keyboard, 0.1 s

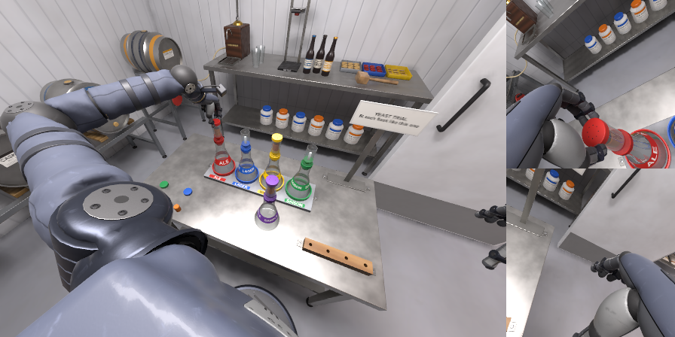R 468 342 120, 0 100 0, 63 0 78, 96, tips 15 -12 123, 21 106 124, 4 106 125, -13 107 122, -28 104 102. L -154 384 595, 0 100 0, -24 0 -97, 31, tips 16 -24 124, 24 -70 125, 6 -69 125, -10 -43 56, -21 -42 51. Head 39 48. Camera 683, 0 75 66, 100 0 0

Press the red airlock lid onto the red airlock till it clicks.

L> f1 s1 x15
